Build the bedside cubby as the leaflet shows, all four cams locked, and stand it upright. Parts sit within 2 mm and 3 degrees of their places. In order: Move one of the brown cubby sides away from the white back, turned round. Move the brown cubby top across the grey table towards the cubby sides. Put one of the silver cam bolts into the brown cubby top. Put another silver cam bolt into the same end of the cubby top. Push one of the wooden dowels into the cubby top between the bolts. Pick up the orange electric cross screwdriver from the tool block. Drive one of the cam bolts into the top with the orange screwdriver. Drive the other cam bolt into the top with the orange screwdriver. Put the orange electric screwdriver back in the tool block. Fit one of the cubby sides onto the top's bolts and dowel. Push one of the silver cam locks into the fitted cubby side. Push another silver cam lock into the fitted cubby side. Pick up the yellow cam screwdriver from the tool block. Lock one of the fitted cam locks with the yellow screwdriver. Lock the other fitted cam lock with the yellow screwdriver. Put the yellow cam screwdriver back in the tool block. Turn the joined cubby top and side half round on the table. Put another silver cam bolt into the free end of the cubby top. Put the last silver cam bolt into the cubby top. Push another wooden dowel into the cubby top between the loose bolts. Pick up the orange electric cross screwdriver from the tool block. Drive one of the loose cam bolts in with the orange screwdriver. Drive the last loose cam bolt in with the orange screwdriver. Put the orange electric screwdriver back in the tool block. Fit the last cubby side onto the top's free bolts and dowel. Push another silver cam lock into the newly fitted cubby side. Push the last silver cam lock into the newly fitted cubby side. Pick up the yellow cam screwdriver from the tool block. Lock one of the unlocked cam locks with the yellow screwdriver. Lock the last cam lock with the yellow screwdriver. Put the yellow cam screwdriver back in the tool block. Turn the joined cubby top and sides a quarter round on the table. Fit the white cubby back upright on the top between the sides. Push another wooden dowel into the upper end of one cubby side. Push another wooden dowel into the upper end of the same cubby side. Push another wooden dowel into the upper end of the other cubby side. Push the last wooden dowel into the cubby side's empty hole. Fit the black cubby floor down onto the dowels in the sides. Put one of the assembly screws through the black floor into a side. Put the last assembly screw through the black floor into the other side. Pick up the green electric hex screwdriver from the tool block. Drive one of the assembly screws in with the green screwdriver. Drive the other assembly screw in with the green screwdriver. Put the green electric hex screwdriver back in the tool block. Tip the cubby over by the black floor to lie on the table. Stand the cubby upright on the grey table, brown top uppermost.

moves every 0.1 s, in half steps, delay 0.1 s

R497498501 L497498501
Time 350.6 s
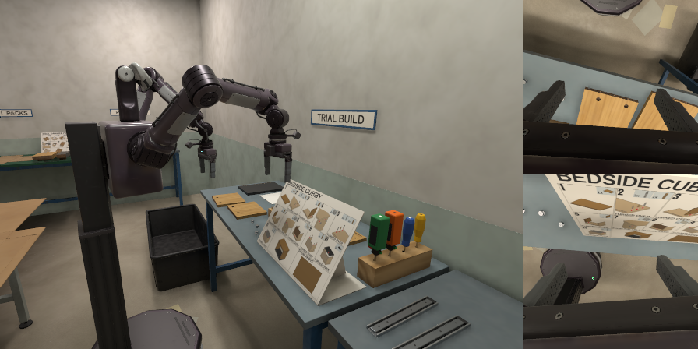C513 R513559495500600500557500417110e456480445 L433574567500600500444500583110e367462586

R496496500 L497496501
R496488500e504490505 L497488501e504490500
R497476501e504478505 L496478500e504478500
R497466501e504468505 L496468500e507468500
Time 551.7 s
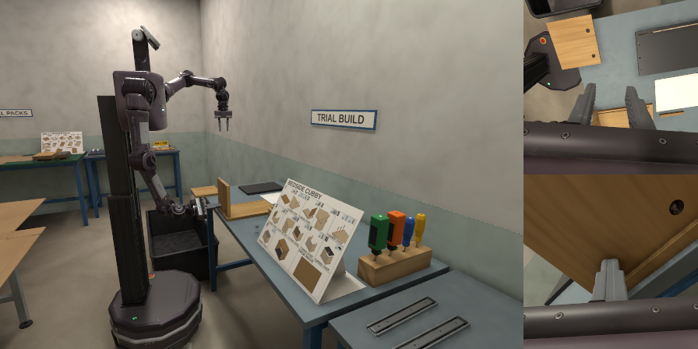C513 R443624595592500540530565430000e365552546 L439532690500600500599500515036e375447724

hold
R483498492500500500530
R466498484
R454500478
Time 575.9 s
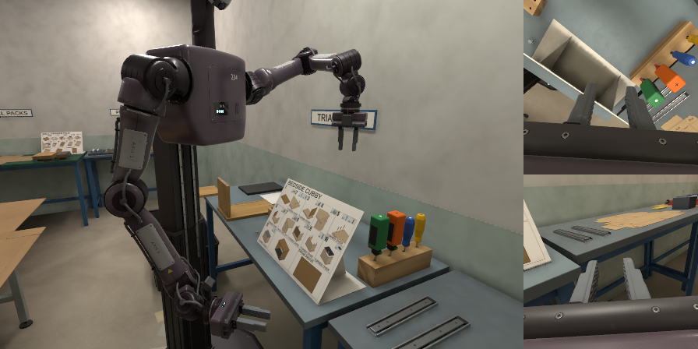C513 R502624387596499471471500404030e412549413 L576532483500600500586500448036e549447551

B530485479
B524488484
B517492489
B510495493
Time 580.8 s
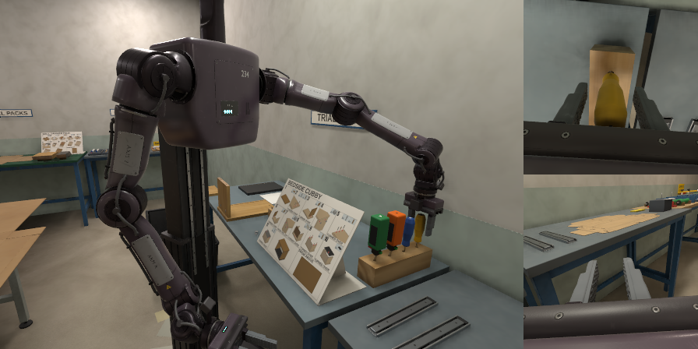C513 R504623368593499464464500407030e416549400 L637602466501600501541500409056e572496488

hold
hold
L496496501500500500460
L496496501500500500460
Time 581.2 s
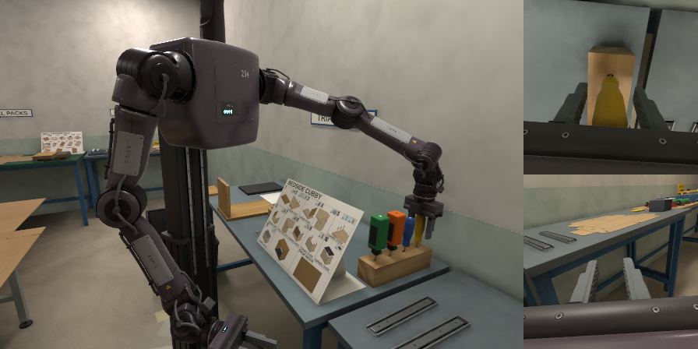C513 R504623368593499464464500407030e416549400 L637604466502600501540500409056e571498486

L494498499500500500460
L494496502500500500460
L494496502500500500461
hold
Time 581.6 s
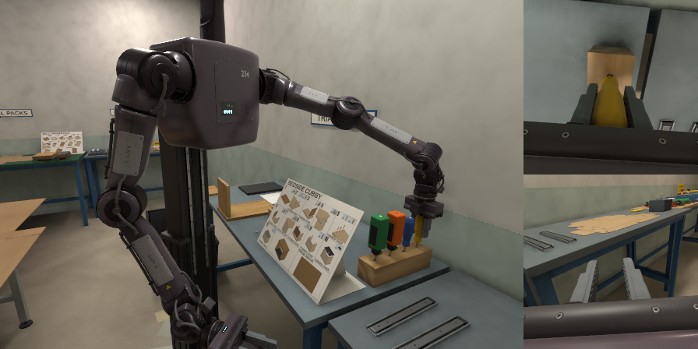C513 R504623368593499464464500407030e416549400 L637604466501600501540500409027e570499486

hold
hold
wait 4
L492494503
hold
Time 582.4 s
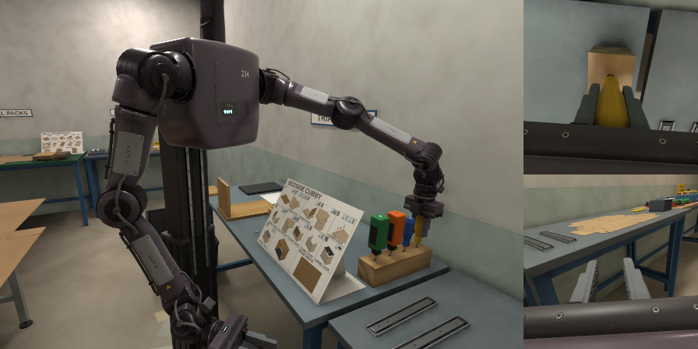C513 R504623368593499464464500407030e416549400 L637604466501600501540500409027e570499486

hold
hold
L493484500
L493468500
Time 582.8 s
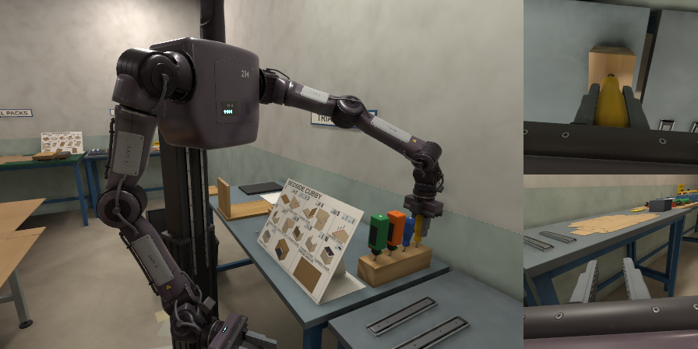C513 R504623368593499464464500407030e416549400 L637603466501600501540500409027e571498487

L493450500
L493440500
L493434500
L493438500
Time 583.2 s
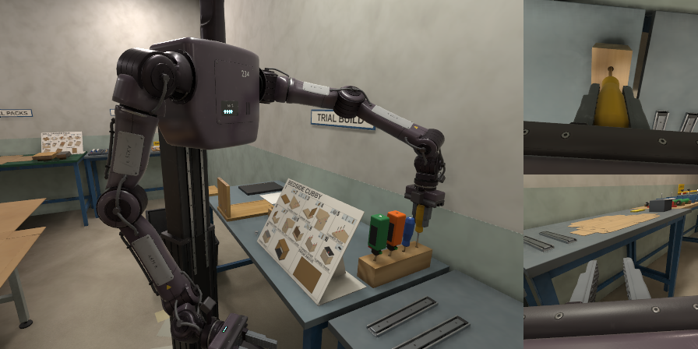C513 R504623368593499464464500407030e416549400 L636592466502600501540500409027e574490494

L493450500
L494462499
L496480501
L497492500
